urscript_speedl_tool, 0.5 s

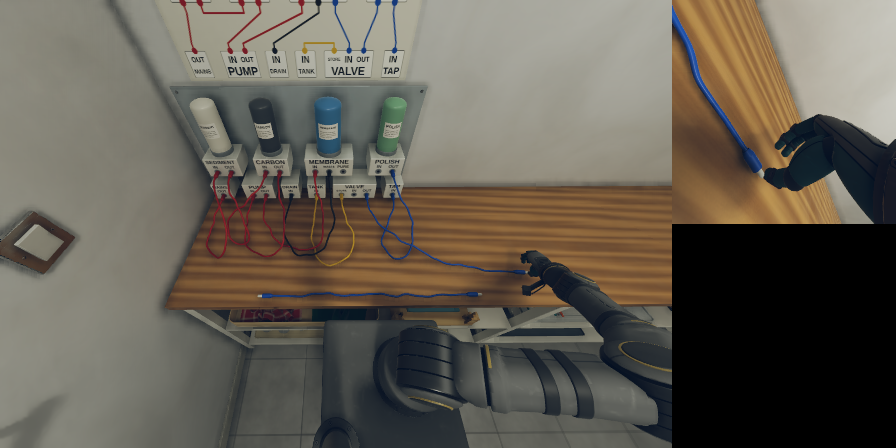R 636 671 343, 39 91 17, 4 -20 98, 26, tips 13 20 104, 20 59 105, 5 58 105. Base. Head 0 52. Camera 1538, 0 79 62, 100 0 0

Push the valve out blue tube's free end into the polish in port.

speedl(in_tool([0.042, -0.010, 0.045, 0.05, -0.03, 0.13]), a=5)
rq_move(234)
set_thumb([0.001, 0.016, -0.004])
set_index([-0.001, -0.009, -0.003])
set_middle([0.000, -0.009, -0.004])
set_base([0.000, 0.000, 0.000])
set_head([0.00, 0.00])
